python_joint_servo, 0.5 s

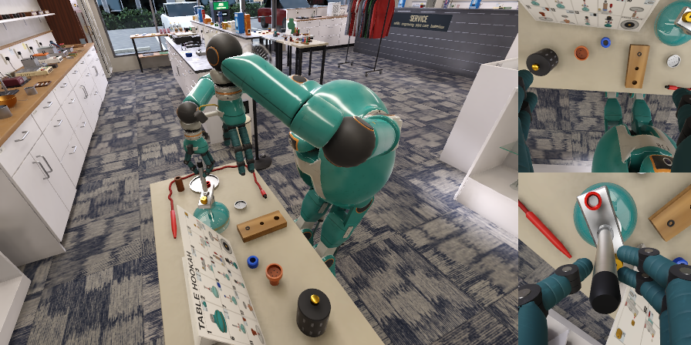R joints 109 48 -86 85 103 -83 -84, 529 -104 284, 1 0 -100, -79 62 -1, 22, tips 0 -20 145, 12 20 146, -12 19 146. L joints 113 59 -57 88 -71 116 -29, 463 170 494, 0 0 -100, 0 -100 0, 126, tips 0 75 145, 12 -74 147, -12 -74 147. Torso joints 463. Base. Camera 614 698 818, -30 -76 -58, -92 40 -4
right.servo_j([1.897, 0.842, -1.497, 1.478, 1.797, -1.449, -1.463])
right.gripper.move(0.022)
right.move_thumb(0.000, -0.020, 0.145)
right.move_index(0.012, 0.020, 0.146)
right.move_middle(-0.012, 0.019, 0.146)
left.servo_j([1.969, 1.027, -0.993, 1.528, -1.245, 2.018, -0.509])
left.gripper.move(0.126)
left.move_thumb(0.000, 0.075, 0.145)
left.move_index(0.012, -0.074, 0.147)
left.move_middle(-0.012, -0.074, 0.147)
torso.move(0.463)
base.move(0.000, 0.000, 0.000)

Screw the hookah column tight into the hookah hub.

right.servo_j([1.871, 0.834, -1.454, 1.474, 1.770, -1.480, -1.855])
right.gripper.move(0.010)
right.move_thumb(0.000, -0.017, 0.145)
right.move_index(0.012, 0.015, 0.146)
right.move_middle(-0.012, 0.010, 0.147)
left.servo_j([1.968, 1.026, -0.994, 1.527, -1.245, 2.017, -0.509])
